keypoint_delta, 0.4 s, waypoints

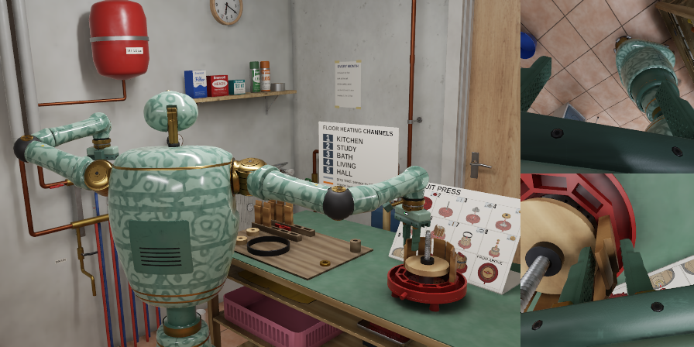R 453 575 1499, -1 100 1, -41 -2 91, 28. L -619 419 1925, 0 100 0, 99 0 -11, 110. Base. Camera 714, -1 21 98, 100 3 0

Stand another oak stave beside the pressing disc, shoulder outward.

R498490500503500501503500501 L499501501 B500500500
